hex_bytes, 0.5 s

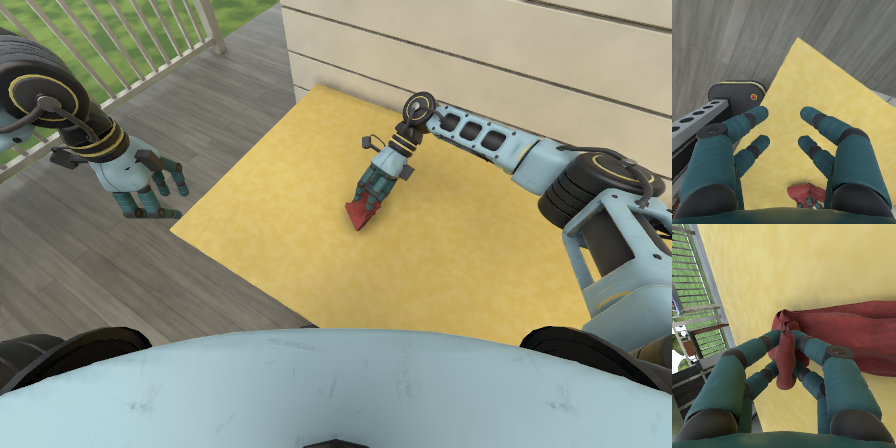R 72 493 324, -49 72 -49, 51 69 51, 2, tips 19 -7 132, 19 11 132, -19 12 132, -19 -8 131. L -308 372 243, 0 100 0, 0 0 100, 32, tips 18 25 131, 19 -24 131, -19 -24 131, -19 24 131. Base. Head 0 62. Camera 1343, 0 88 47, 100 0 0

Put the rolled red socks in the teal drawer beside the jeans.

7CE77987F7F78B98B6FFF8008008008008008008008008008008008007FC7FF7FE800800800B4D800800800800800800800800800800800800800800800800800
